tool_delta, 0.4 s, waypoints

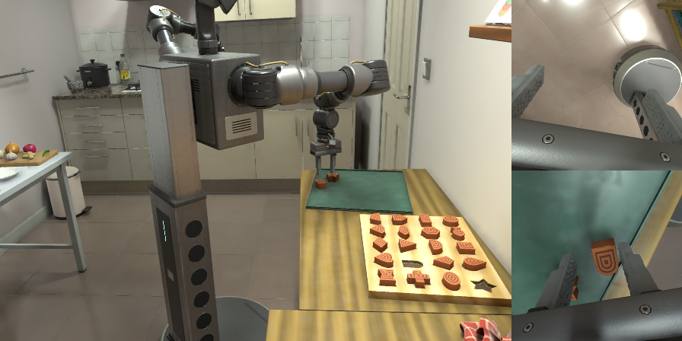R 242 571 1557, 0 100 0, -94 0 -35, 47. L -197 337 2039, 0 100 0, 58 0 -81, 110. Base. Camera 1433, -2 34 94, 100 5 0

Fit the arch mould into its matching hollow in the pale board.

R469507522500500500500 L501501499 B501500500
